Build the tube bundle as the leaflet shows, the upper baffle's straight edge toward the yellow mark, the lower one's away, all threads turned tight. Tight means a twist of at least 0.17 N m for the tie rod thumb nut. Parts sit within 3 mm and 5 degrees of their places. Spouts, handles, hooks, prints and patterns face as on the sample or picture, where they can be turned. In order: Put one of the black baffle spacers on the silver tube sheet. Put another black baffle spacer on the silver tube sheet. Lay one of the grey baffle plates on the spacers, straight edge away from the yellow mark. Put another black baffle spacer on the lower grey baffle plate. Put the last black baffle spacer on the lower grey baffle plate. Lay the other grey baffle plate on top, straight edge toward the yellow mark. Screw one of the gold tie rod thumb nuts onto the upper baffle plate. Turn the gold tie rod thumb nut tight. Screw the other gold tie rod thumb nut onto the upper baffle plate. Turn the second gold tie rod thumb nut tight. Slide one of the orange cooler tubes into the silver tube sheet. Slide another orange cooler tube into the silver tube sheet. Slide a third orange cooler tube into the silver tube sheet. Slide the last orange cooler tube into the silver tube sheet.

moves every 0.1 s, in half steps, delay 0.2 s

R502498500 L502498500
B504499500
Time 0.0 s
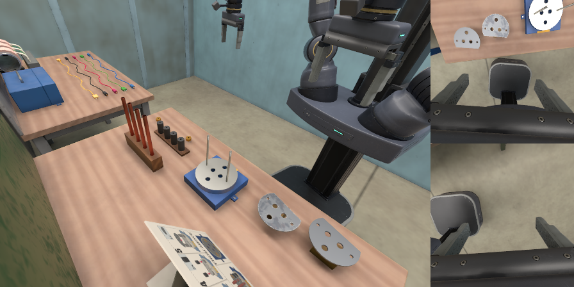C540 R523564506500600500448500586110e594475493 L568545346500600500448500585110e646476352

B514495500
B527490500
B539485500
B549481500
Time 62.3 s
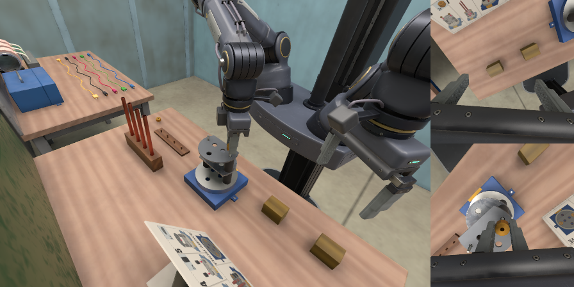C540 R518592352501600500510500401023e498508423 L563572306499600500481500598110e623475341

hold
R502500502
hold
R502504502
R500508502
R500508502
R500508502500500502500
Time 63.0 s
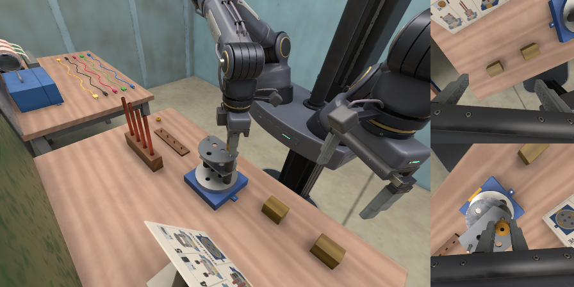C540 R518593352501600500510500401023e498509423 L563572306499600500481500598110e623475341

R500510502
R500508502
R500508502
R500508502
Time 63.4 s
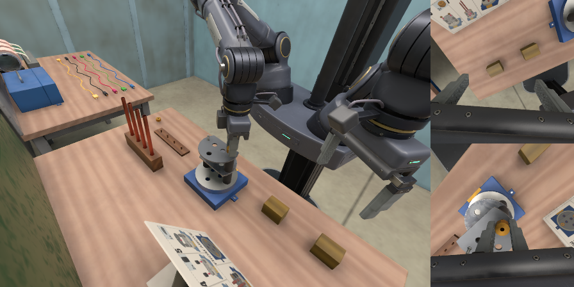C540 R518595352500600500510500401023e498509422 L564572306499600500481500598110e623475341

R500508502
R500498502
hold
hold
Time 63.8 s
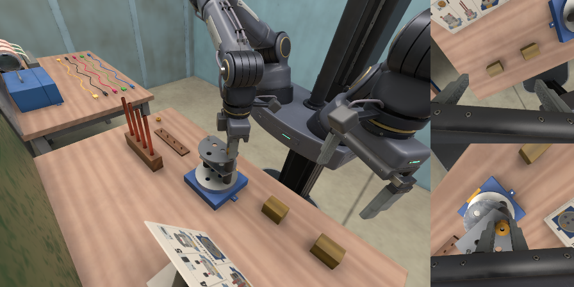C540 R518596352500600500510500401023e497510422 L564572306499600500481500598110e623475341

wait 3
R498498502500546500500
R498498502500590500500
R498498502500610502500
R500498502500612502500
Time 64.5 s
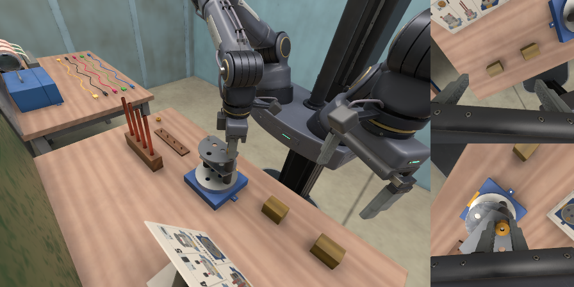C540 R518596352500600500488500401023e498509422 L563572306499600500481500598110e623475341

R499498504500612500500e522478494
R499498504500610500500
R499498504500610502500
R499498504502610502500
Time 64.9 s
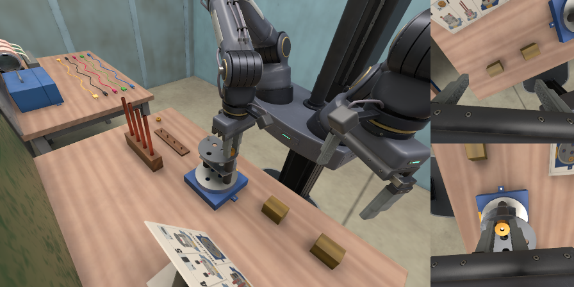C540 R518596351501600500414500449023e504502420 L563572306499600500481500598110e623475341

R499498504502610500500e526480491
R501498504500610500500
R501498504502608500500
R501498504502612500500
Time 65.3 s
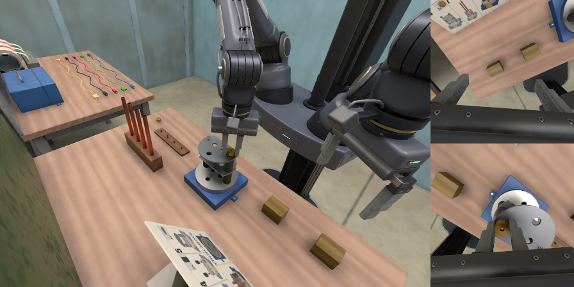C540 R518596351501600500402501518023e509499419 L563572306499600500481500598110e623475341

R501498504502610500500e529484490
R501498504502610500500
R504498503502610500500
R504498503502610500500
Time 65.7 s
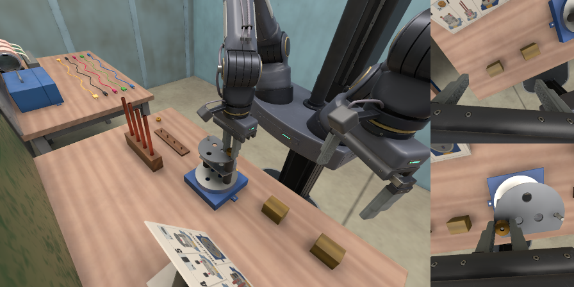C540 R518596351500600500446501584023e515494417 L563572306499600500481500598110e623475341

R504498503502610500500
R504498503502610500500
R504498503502608500500e532492486
R504498501502610500500
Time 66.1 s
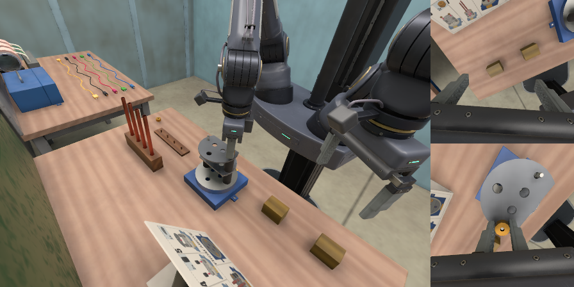C540 R518596352500600499534501594023e525490414 L563572306500600500481500598110e623475341

R504498501500610498500
R502498500500608498500
R502498500500610500500
R502500500500608498500e552498476
